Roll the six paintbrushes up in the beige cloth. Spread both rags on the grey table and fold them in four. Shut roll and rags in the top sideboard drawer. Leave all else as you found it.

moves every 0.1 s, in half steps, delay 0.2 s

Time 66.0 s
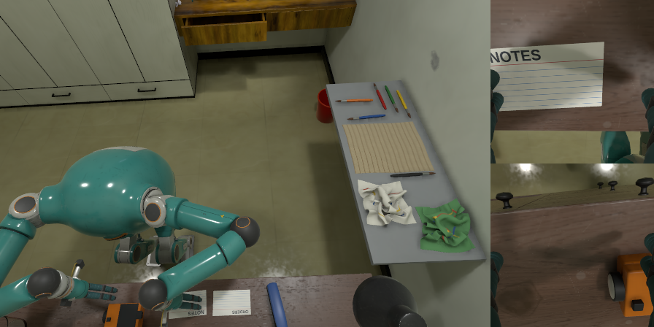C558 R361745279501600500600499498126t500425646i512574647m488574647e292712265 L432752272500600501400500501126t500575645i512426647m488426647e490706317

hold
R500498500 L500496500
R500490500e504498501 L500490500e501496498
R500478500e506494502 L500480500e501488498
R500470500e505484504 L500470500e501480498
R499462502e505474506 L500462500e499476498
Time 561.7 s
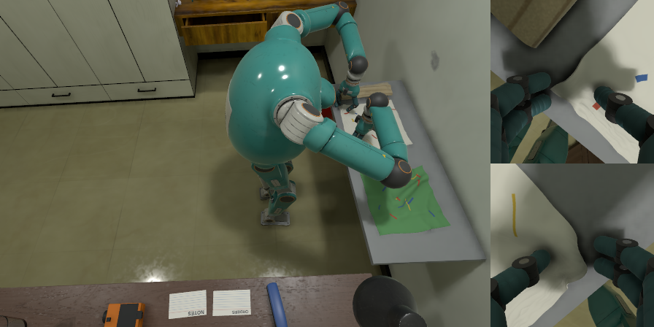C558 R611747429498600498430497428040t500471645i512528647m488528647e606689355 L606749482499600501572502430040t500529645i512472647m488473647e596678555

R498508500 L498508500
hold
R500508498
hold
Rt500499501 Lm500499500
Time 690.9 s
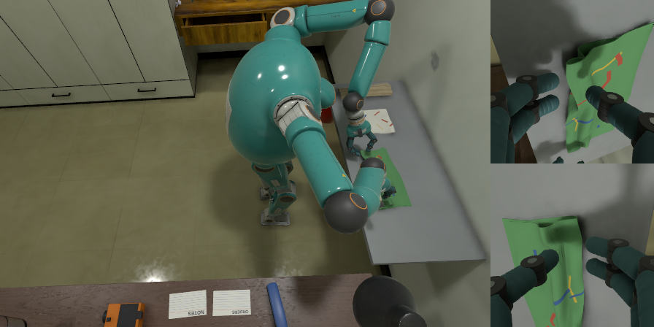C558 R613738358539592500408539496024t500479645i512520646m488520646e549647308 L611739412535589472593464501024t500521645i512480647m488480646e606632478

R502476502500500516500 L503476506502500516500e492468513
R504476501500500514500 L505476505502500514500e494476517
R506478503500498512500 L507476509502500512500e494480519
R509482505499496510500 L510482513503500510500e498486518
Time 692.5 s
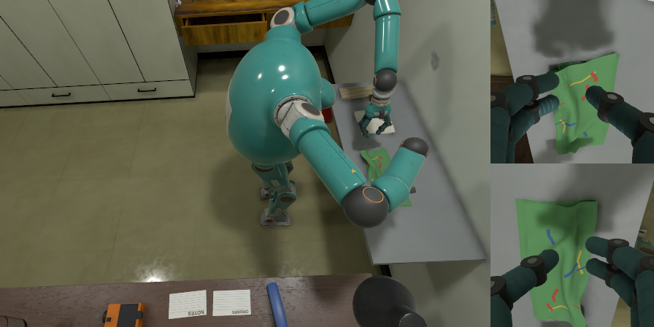C558 R621724362514599501402514484024t500479645i512520646m488520646e562647311 L620724424513598486599488501024t500521645i512480647m488480646e606623493

R513490506501494504500 L512490517506498503500
R513488506499496504500 L514490514506498501500
R513490506498496502500 L514490514506500501500
R513492506498494502500 L512490515506500503500
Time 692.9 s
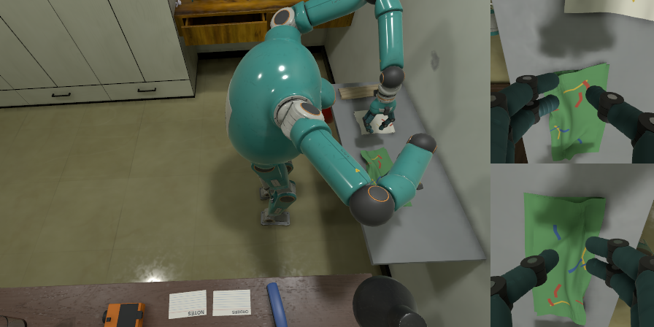C558 R624722364511599501403511479024t500479645i512520646m488520646e565648312 L623722428510599491599490502024t500521645i512480647m488480646e606623495

R513492506498494502500 L512492515506498503500
R511490507501496504500 L514492512506500501500
R511490505501496504500 L512492513506500501500
R511494505498496502500 L510492511506498503500
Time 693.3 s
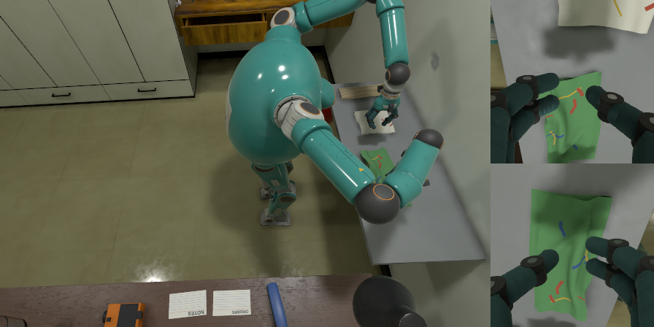C558 R627720365509600500404509475024t500479645i512520646m488520646e569649314 L626720431509600496600492502024t500521645i512480647m488480646e606623497

L507494507
R502498502500498500500
hold
hold
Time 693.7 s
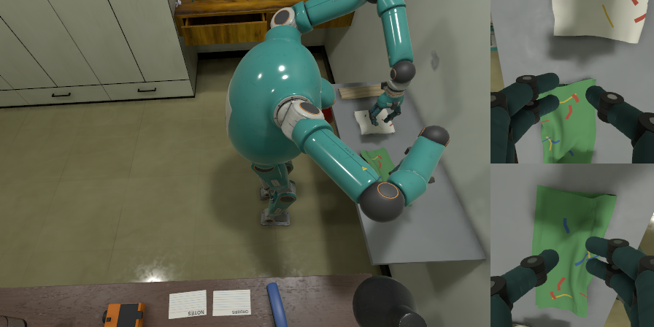C558 R629718366507600500404507473024t500479645i512520646m488520646e571649315 L628718433507600500600493502024t500521645i512480647m488480646e606623497

R501504504500492500500t500495500i500505500m500505500
R501508508500482502500t500487500i500513500m500513500
R501510510498478502500t500485500i500515500m500515500
R502510512498478502500
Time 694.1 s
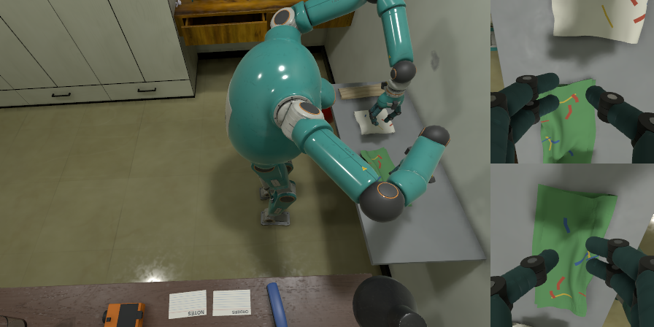C558 R629718367507600500405507470026t500478645i512521646m488521646e572649315 L628718433507600500600493502024t500521645i512480647m488480646e606623497

R502510512500476502500
R504510512500474502500
R502510512498474502500
R502512512498474502500
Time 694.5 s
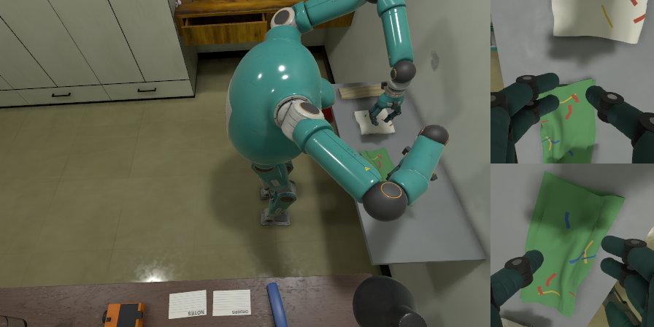C558 R629720369506600501411505454054t500464645i512535646m488535646e574651316 L628718433507600500600493502024t500521645i512480647m488480646e606623497

R504512514500474502500
R504512514500472502500
R502510514498470502500
R502512516498470502500
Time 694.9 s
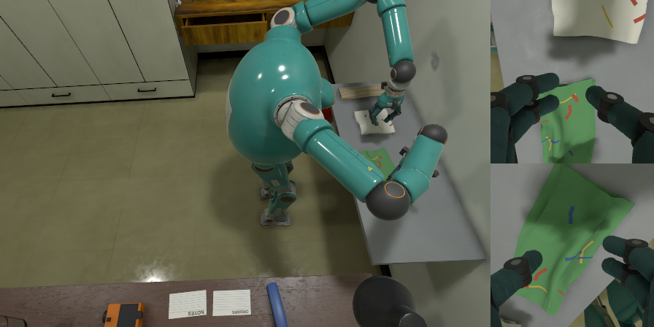C558 R630723372504600501422504437055t500463645i512536646m488536646e577653317 L628718433507600500600493502024t500521645i512480647m488480646e606623497

R502512516500470502500e515502510
R502512514500470502500
R504512514498470502500
R502514514498470502500
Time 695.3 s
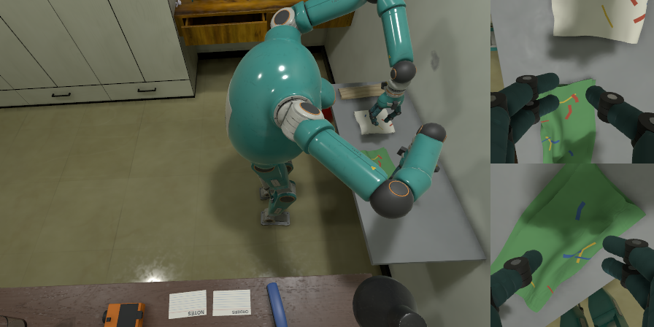C558 R630725375502600501439502421055t500463645i512536646m488536646e581655319 L628718433507600500600493502024t500521645i512480647m488480646e606623497

R502516516500470502500
R502518516500470500500
R502520516498470500500
R502520514498472500500
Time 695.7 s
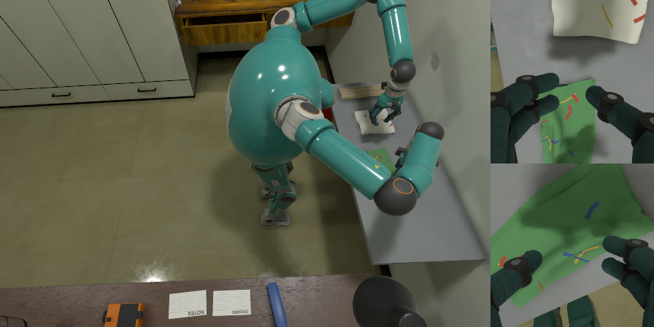C558 R631728378500600500458500409055t500463645i512536646m488536646e584657321 L628718433507600500600493502024t500521645i512480647m488480646e606623497

R502520514500472500500
R502520514500472500500
R502520514500472500500
R502520514500474500500
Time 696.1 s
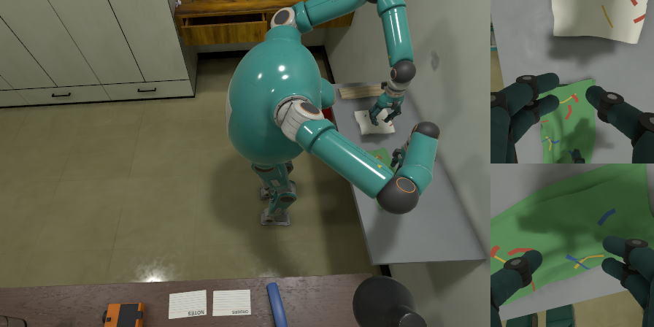C558 R631733381500600499480499402055t500463645i512536646m488536646e587660323 L628718433507600500600493502024t500521645i512480647m488480646e606623497

R502522512498478500500
R501524510498480500500
R501526506500484500500
R499528506500488500500
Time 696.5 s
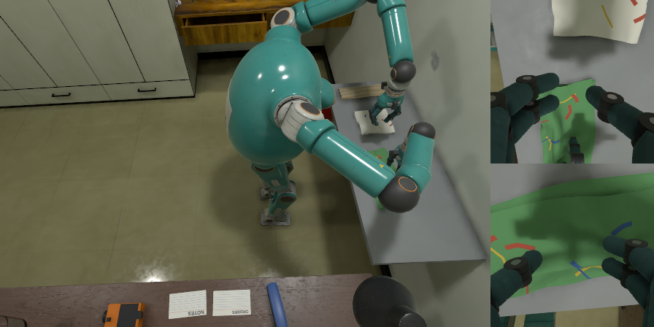C558 R632737384500600498499498400055t500463645i512536646m488536646e590663326 L628718433507600500600493502024t500521645i512480647m488480646e606623497

R499530504
R500528500
R500518500
hold
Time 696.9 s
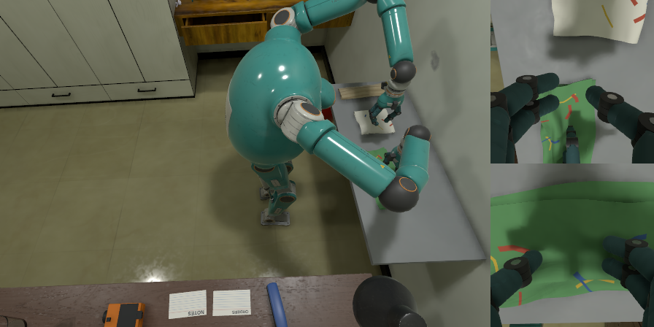C558 R632743386500600498508498400055t500463645i512536646m488536646e591666327 L628718433507600500600493502024t500521645i512480647m488480646e606623497

R500500500
hold
R500502500
R500506500
R500510500
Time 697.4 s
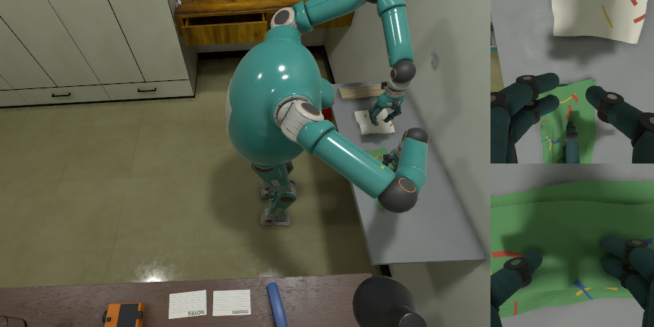C558 R632746386500600498508498400055t500463645i512536646m488536646e591668327 L628718433507600500600493502024t500521645i512480647m488480646e606623497

R500510500
R500508500
R500508500
hold
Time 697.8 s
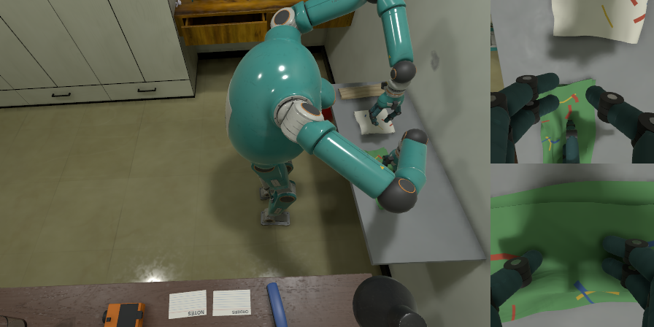C558 R632748386500600498508498400055t500463645i512536646m488536646e591669327 L628718433507600500600493502024t500521645i512480647m488480646e606623497

R500508498
hold
Rt500498501
R500506498
hold
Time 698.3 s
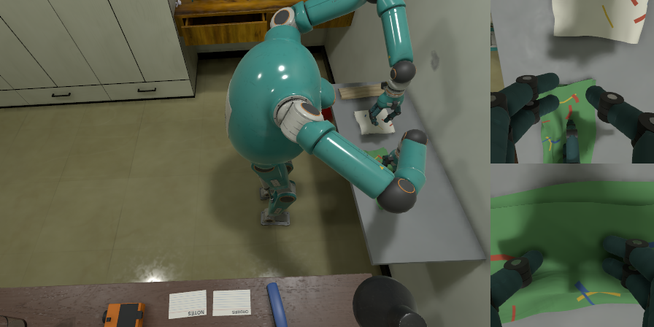C558 R632748386500600499508499400055t500464645i512536646m488536646e591669327 L628718433507600500600493502024t500521645i512480647m488480646e606623497

Rt500498501i500500501
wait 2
Rt500504500i500495500m500495500
Rt500505500
R500506500i500495500m500495500
Rt500505500i500495500m500495500
Rt500505500i500495500m500495500
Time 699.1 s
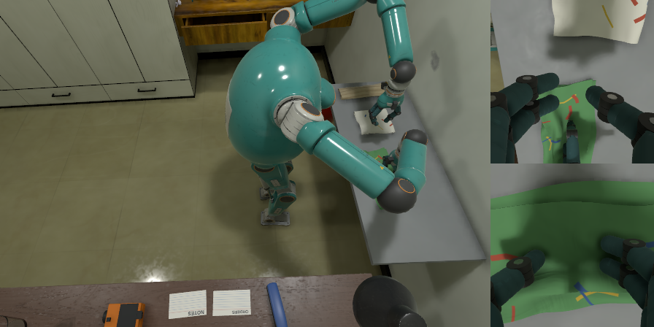C558 R632748386500600498508498400050t500466645i512534647m488533646e591669327 L628718433507600500600493502024t500521645i512480647m488480646e606623497

Rt500505500i500495500m500495500
Rt500505500i500495500m500495500
R500508498t500505500i500495500m500495500
Rt500505500i500495500m500495500
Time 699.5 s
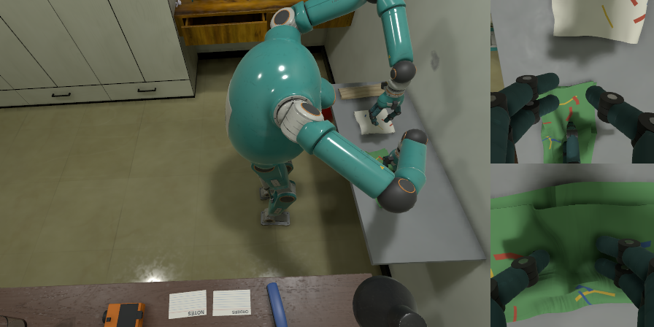C558 R632748386500600498508498400041t500471646i512529647m488528646e591669327 L628718433507600500600493502024t500521645i512480647m488480646e606623497

R498506498t500505500i500495500m500495500
Rt500505500i500495500m500495500
Rt500505500i500495500m500495500
R500508498t500505500i500496500m500495500
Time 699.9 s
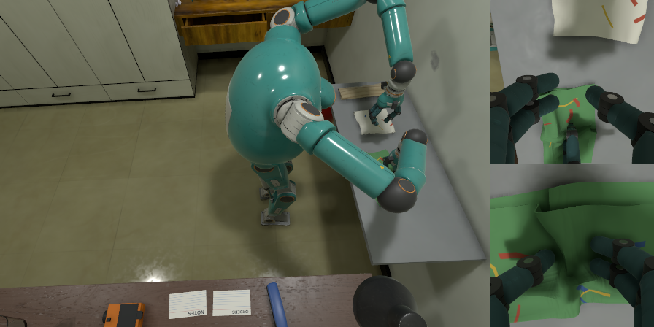C558 R632748386500600498508498400031t500476646i512524646m488523646e591669328 L628718433507600500600493502024t500521645i512480647m488480646e606623497

Rt500505500i500496500m500495500
R498506498t500505500i500496500m500495500
Rt500505500i500496500m500495500
Rt500505500i500496500m500495500
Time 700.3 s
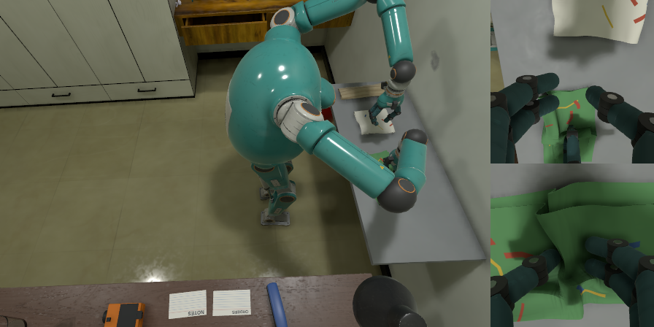C558 R632748386500600498508498400021t500481645i512519646m488518646e591669328 L628718433507600500600493502024t500521645i512480647m488480646e606623497

R500508498t500505500i500496500m500496500
Rt500505500i500496500m500496500 L500500500
R498506498t500505500i500496500m500496500
Rt500505500m500496500
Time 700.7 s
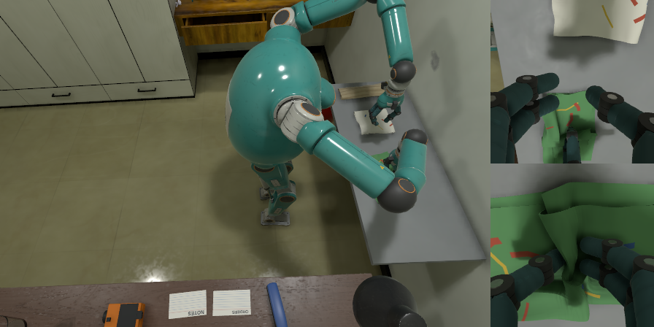C558 R632748386500600498508498400011t500486645i512515646m488514646e591669328 L628718433507600500600493502024t500521645i512480647m488480646e606623497

R498508498t500505500i500496500m500496500
Rt500505500m500496500
Rt500505500i500496500m500496500
R500508498t500500499i500495500m500495500
R499508496t500500499m500499500
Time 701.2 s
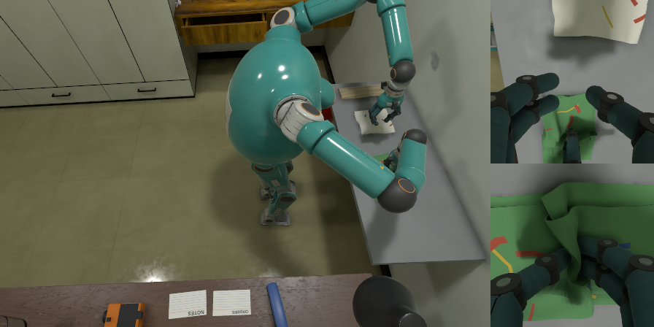C558 R632748386500600498508498400002t500491646i512512647m488510647e591669328 L628718434507600500600493502024t500521645i512480647m488480646e606623497

Ri500494499
R498506500i500494500
R498506500t500505498i500497499m500497499
Rt500513494i500492496m500490496
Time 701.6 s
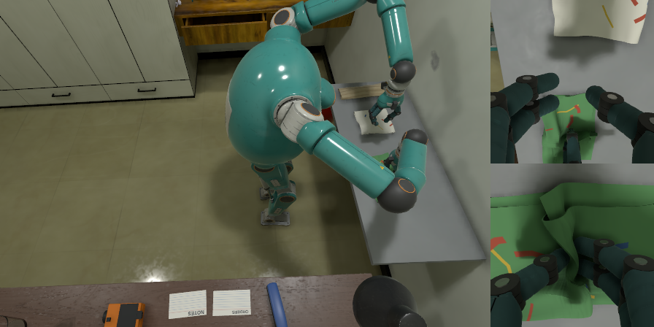C558 R632748386500600498508498400002t500489646i512509647m488509647e591669327 L628718433507600500600493502024t500521645i512480647m488480646e606623497

Rt500520490i500486493m500484493
Rt500522488i500484492m500482492
Rm500483492
R498508500
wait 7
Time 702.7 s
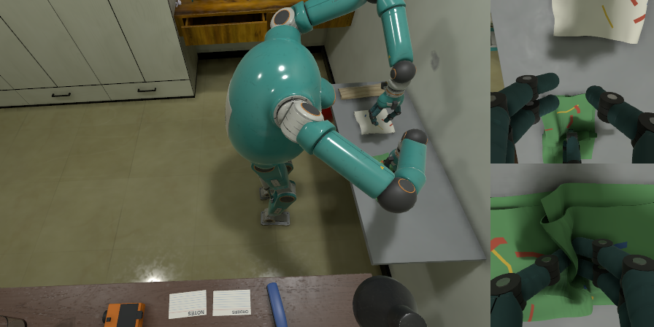C558 R632748386500600498508498400000t500491645i512507646m488508646e591669328 L628718433507600500600493502024t500521645i512480647m488480646e606623497

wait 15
R500494500
R500486498
R500480498502498500500
R498476500
R500472500502500502500
R500472500
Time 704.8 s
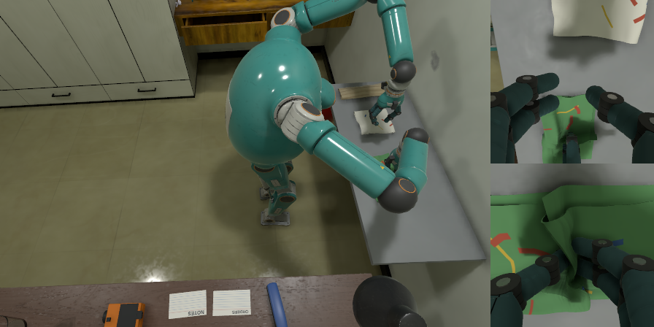C558 R632745386500600498509498400000t500491645i512507646m488508646e591667327 L628718433507600500600493502024t500521645i512480647m488480646e606623497

R500472500
R500472500502500500500
R500470500
R500468500
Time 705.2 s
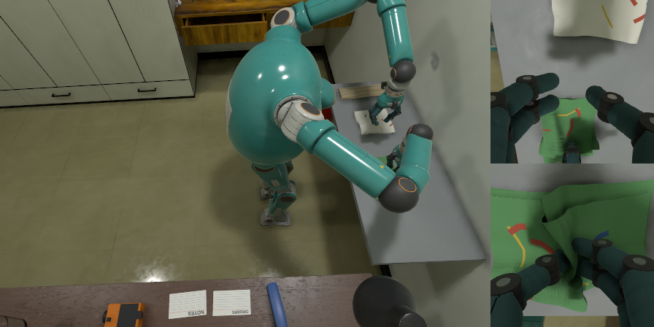C558 R632739386500600499509500400000t500491645i512507646m488508646e590664326 L628718433507600500600493502024t500521645i512480647m488480646e606623497

R500468500
R502468502500502500500
R502468502
R500470502500502502500
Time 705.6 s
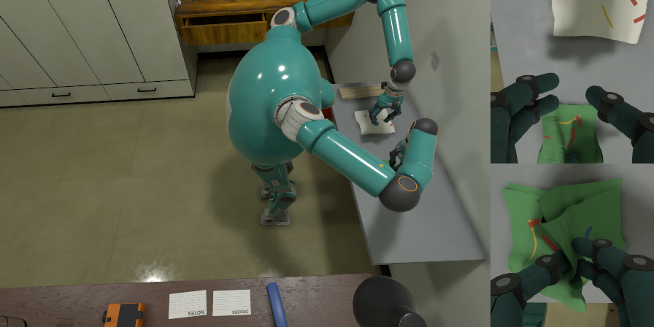C558 R632732386500600500509500400000t500491645i512507646m488508646e589661325 L628718433507600500600493502024t500521645i512480647m488480646e606623497

R500470502500502502500
R502470502500502500500
R503472506502502500500
R501476510502504500500
